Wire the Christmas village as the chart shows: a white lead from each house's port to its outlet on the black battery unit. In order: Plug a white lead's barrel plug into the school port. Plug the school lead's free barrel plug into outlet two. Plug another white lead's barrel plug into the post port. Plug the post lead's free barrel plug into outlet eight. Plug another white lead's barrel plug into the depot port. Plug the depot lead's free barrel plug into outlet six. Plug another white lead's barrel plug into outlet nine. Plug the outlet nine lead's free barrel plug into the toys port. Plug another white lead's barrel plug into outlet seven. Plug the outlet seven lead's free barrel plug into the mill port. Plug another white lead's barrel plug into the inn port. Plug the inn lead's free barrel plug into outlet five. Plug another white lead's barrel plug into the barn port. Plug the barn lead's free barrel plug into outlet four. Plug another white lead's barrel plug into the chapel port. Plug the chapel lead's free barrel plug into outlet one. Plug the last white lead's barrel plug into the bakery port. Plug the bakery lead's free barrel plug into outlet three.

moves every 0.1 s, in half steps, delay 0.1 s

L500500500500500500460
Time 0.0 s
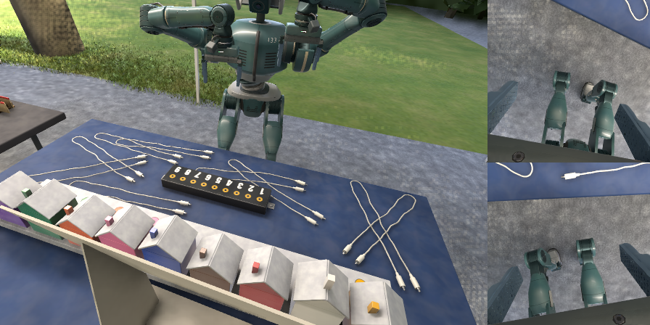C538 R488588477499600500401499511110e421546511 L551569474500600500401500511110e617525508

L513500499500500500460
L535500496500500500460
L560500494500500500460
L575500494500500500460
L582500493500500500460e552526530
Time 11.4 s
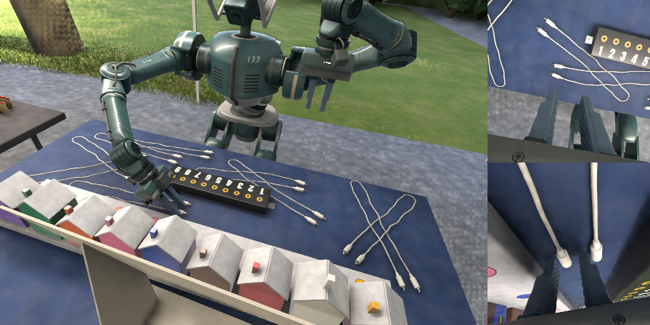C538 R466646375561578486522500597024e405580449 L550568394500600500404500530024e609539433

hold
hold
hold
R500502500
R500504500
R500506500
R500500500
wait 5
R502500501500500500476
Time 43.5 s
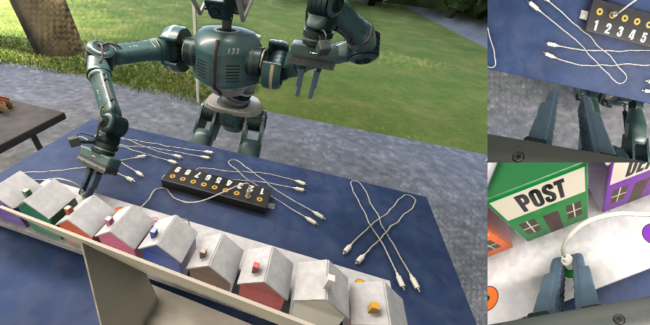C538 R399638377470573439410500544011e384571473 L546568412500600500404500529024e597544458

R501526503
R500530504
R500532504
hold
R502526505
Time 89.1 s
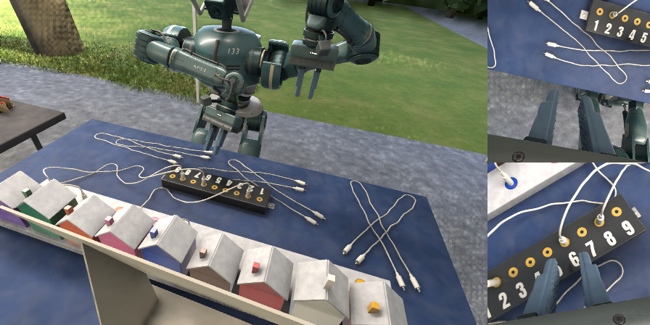C538 R484614411473590466422501563024e428556460 L546569412500600500404500529024e597545458

R462480562532534466500
R456492564531534465500
R454500565529534465500
R454506565528534462500e396532528
R456514564524534460500
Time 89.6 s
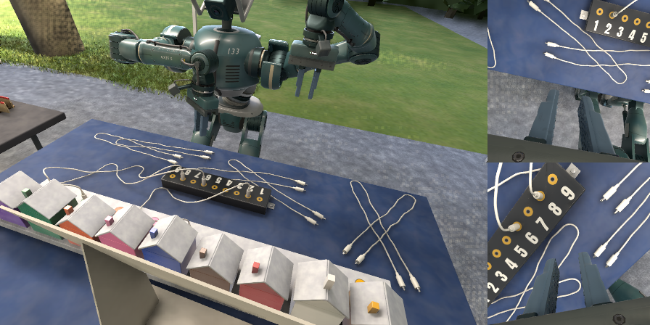C538 R473609428499600499445501584024e403561464 L546569412500600500404500529024e597545458

R462528560520536459500
R471546555519536458500
R483562543517534457500
R496572529514532458500
R504574515510532458500
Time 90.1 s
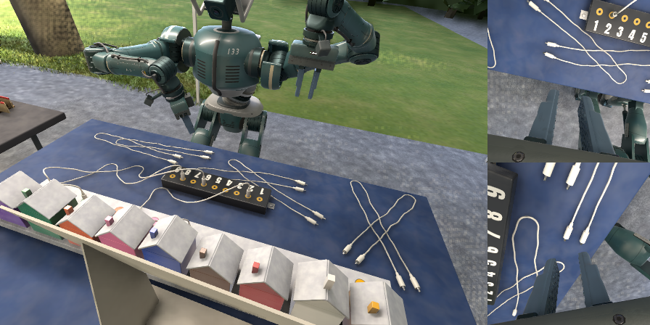C538 R465620442539591510475500597024e378580478 L546568412500600500404500529024e597545458

R510568507505528463500
R510556502503520473500
R508544501503512484500
R505528502
R502514501
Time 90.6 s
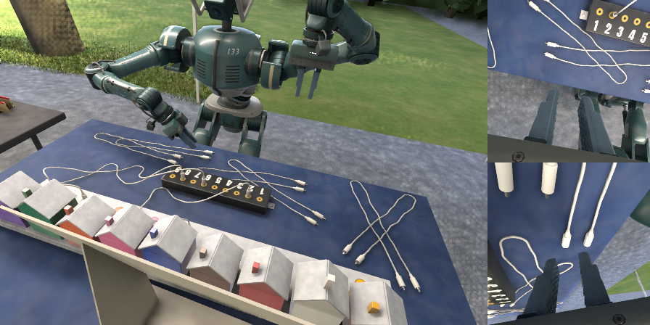C538 R467635443563578504494499600024e373594487 L546569412500600500404500529024e597545458

hold
hold
hold
R513504501500502500505
R524510500e510498487
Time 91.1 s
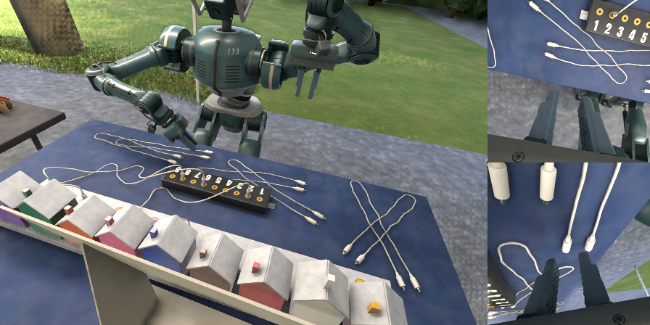C538 R468636443563578504495499600028e373594487 L546569412500600500404500529024e597545458

R534518502500502500500
R537522501500504500500
R532526501500504500500
R522528501500504500500
R511524500
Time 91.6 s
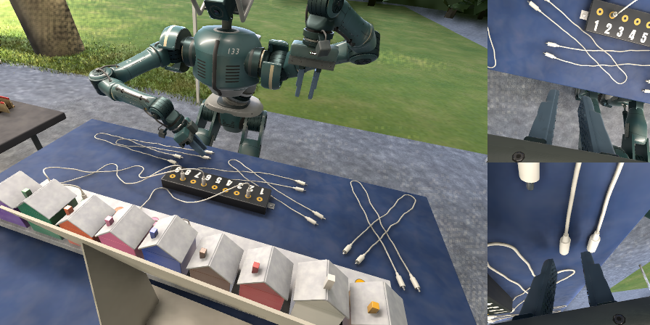C538 R477642443563578502498499600029e378596482 L546569412500600500404500529024e597545458

R504522500
R500520500
R500516500
R500510500
R500508500
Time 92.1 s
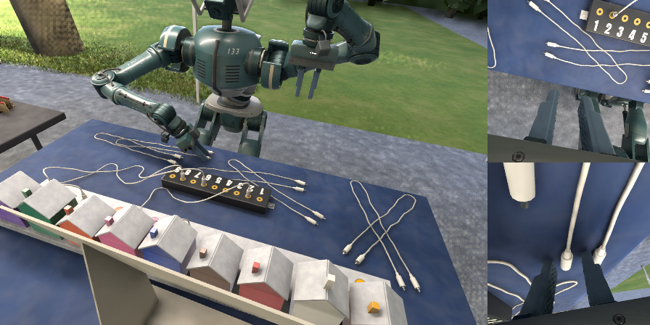C538 R477647443563578502498499600029e379599483 L546569412500600500404500529024e597545458

hold
hold
R501502498500500500471
R503498499
R503498499
R502496501
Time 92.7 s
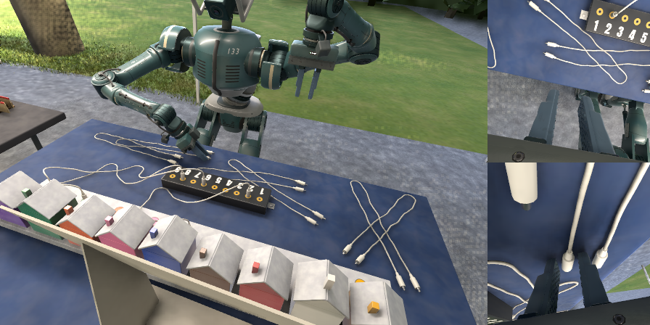C538 R478647443563577502498499600013e379599482 L546569412500600500404500529024e597545458

R501486498
R501472498499500502500
R500458500499492513500
R498448499498484523500
R501432498496476533500
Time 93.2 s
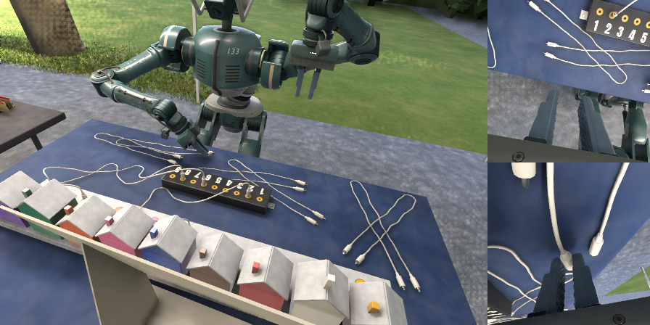C538 R478640443558581504494500600011e381592478 L546568412500600500404500529024e597545458

R500420496496470540500e555410441
R500416496492470542500e561404446
R498418495490470542500e562406460
R491420485488470543500
R483428470486468542500
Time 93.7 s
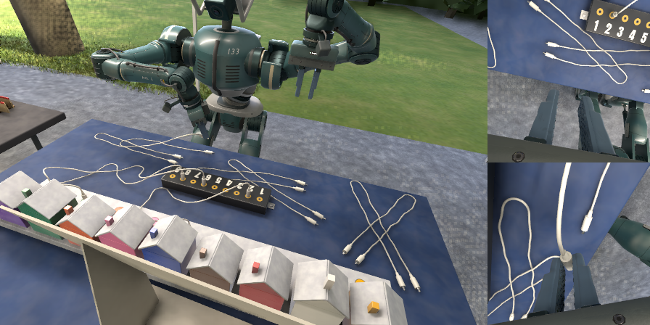C538 R477619442522597508468500595011e396568466 L546569412500600500404500529024e597545458

R472446455482468540500
R462466442479470539500
R458482433477470538500
R456494430475470537500
R456500430474470534500
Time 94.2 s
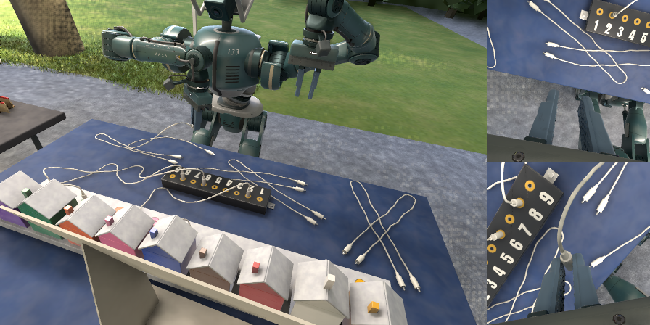C538 R468608428485598490442500581011e407556464 L546569412500600500404500529024e597545458

R456504430472468534500e507480503
R458514431468468532500e501486503
R462526437467470529500e495498502
R468548449464470528500e491510500
R477564463464470526500e493520497
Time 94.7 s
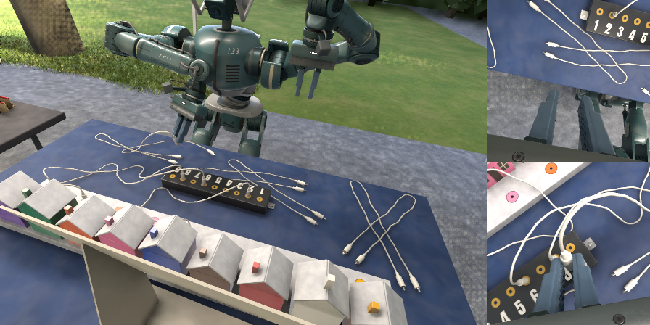C538 R457613409465583456421499562011e408554464 L546569412500600500404500529024e597545458

R488568482467470520500e496524494
R498564495471476516500e501526492
R501552503483486510500e506526492
R501540503494494504500e505522493
R500522500
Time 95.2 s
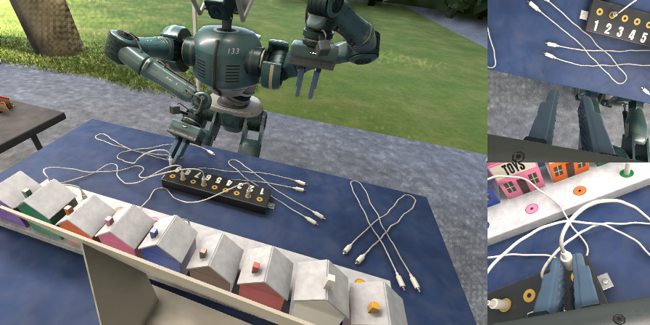C538 R455629406465564431410500545011e409561462 L546569412500600500404500529024e597545458

hold
hold
hold
hold
hold
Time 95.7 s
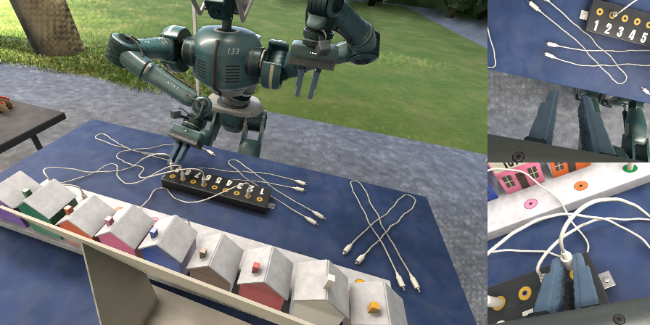C538 R455630406466564431410500544011e409561462 L546569412500600500404500529024e597545458

hold
R497510503
R496518505
R497522503
R500518500
R500518500
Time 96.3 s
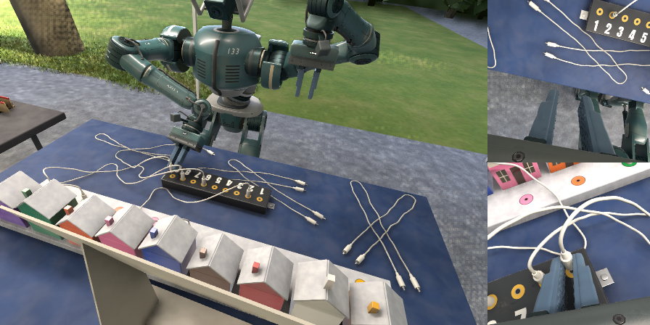C538 R454634406465564431410500544011e409564461 L546569412500600500404500529024e597545458

R500518500
R500516500501500498500
R501514503503500499500
R500516504
R500520504505498498500
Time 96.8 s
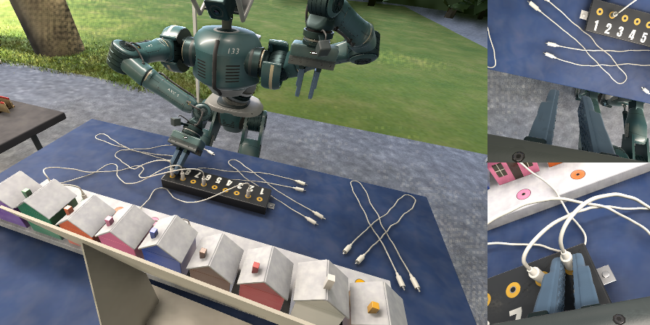C538 R454637406466563431410500544011e409566461 L546568412500600500404500529024e597545458

R500520504e503504499
R500522504
R500524504
hold
hold
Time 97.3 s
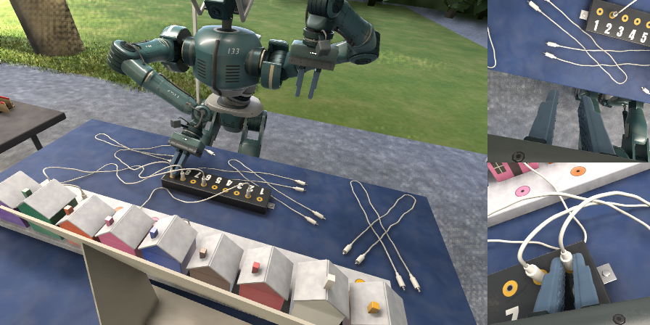C538 R454639406466563430410501544011e409566461 L546568412500600500404500529024e597545458

hold
R500512504
R501508503504500500500
R499502502502500501500
R500498500
R500498500500500500500
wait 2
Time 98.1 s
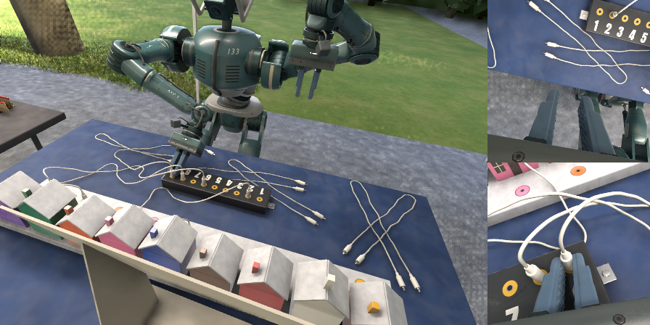C538 R454639406466564431410500544011e409566461 L546569412500600500404500529024e597545458

R500498500500500500513
hold
hold
hold
R503498503
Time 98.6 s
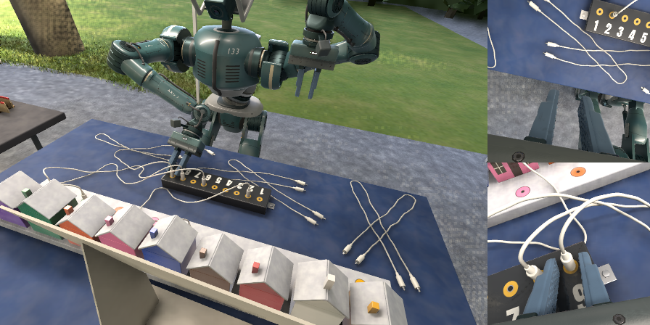C538 R454638406466564431410500544024e409566461 L546568412500600500404500529024e597545458

R510482517
R516462533
R518436539508500497500e498454510
R519418537517502492500
R509408535528502486500
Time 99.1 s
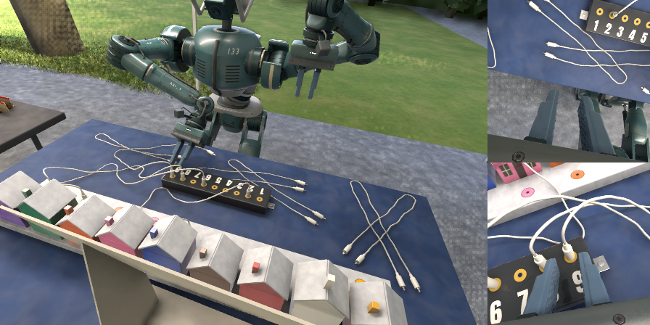C538 R458628413467567433410500544024e408558463 L546569412500600500404500529024e597545458

R495412537539500480500
R470430548545500476500
R445452559547500477500
R429474567548500475500e408502560
R421492570548500475500
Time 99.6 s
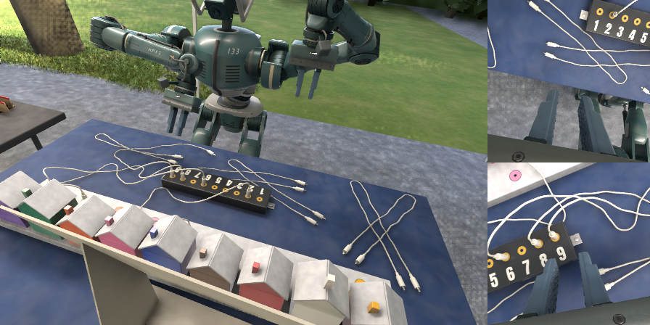C538 R450609426482591463410500544024e387552476 L546569412500600500404500529024e597545458

R418500571548502475500
R417502573550502476500
R418500571550500476500
R416500572547500477500
R416502572531500485500
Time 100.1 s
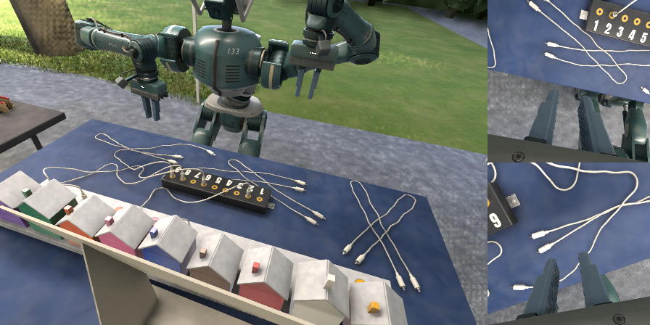C538 R428608445503600506410500544024e368560493 L546569412500600500404500529024e597545458

R419502569514500493500e451514586
R421500570
R422500568
R429502562
R437500553
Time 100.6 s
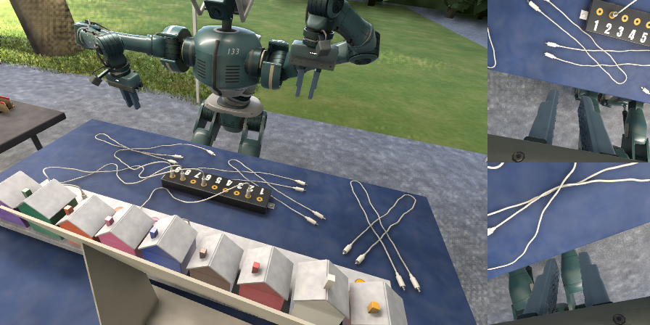C538 R406608464508598516410500544024e357565518 L546569412500600500404500529024e597545458

R454500541
R468500527
R484500512
R494500504
hold
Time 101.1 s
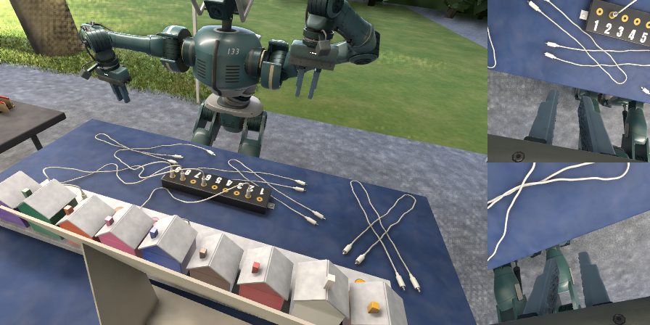C538 R397608471508598516410500544024e355568527 L546569412500600500404500529024e597545458

hold
L474514499501494512500
L442528498506486527500
L409542499514476541500
L382548505523468552500e498522484
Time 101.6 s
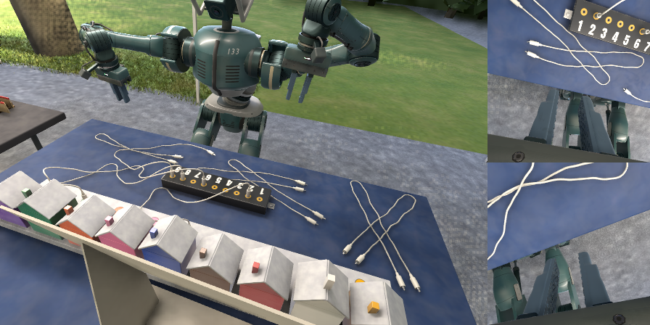C538 R397608471508598516410500544024e355568527 L534574412482598504404482519024e597547456

L370546512532460556500e498522484
L367540518542454554500e498524484
L374536523551452547500e490522478
L377534526559452539500
L381534526564452533500
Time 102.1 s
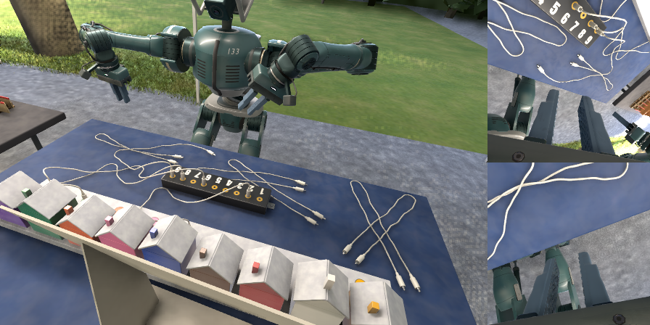C538 R397608471508598516410500544024e355568527 L500585417437574523423446465024e595553450

L381536526567450527500
L381534522566450523500e466516463
L380534519566450518500e457514459
L382536515566446514500e451514458
L381536513564442513500e442510459
